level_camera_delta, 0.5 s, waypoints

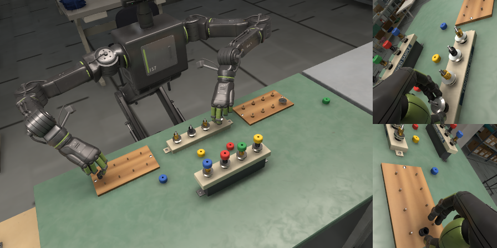R -365 685 572, -1 100 1, 95 1 -31, 25, tips 15 27 124, 24 67 126, 6 67 125, -10 40 66, -22 39 60. L 54 691 789, 0 100 -2, 31 2 95, 25, tips 15 -26 124, 24 -65 125, 6 -66 125, -10 -43 56, -22 -42 51. Base. Camera 743, -7 67 74, 100 10 0

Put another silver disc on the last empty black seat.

R500500500500500500501t500500500i500500500m500500500r500500499l501500499 L500513499500500500485t501487497i499508498m499506498r499500501l500500500 B500500500
